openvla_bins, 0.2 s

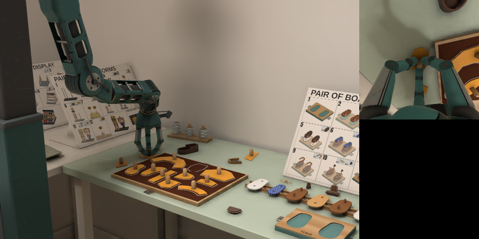R -110 112 1733, 1 96 27, 12 26 -96, 11, tips 0 -13 152, 12 7 152, -12 7 152. Base. Camera 1349, -1 -96 -27

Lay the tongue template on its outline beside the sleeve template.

128 122 126 128 128 128 0 128 131 125 123 126 125 133 126 125 128 128 128
